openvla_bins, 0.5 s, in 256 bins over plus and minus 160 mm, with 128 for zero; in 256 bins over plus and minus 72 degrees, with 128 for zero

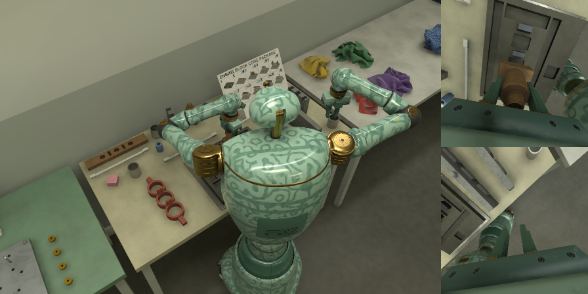R 497 -146 1567, 4 65 76, 99 -9 3, 24. L 49 -54 1653, 4 65 76, 58 61 -54, 48. Base. Camera 2221, -4 -65 -76

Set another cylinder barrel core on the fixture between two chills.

128 128 128 128 128 128 57 132 148 151 128 128 128 82 128 128 128
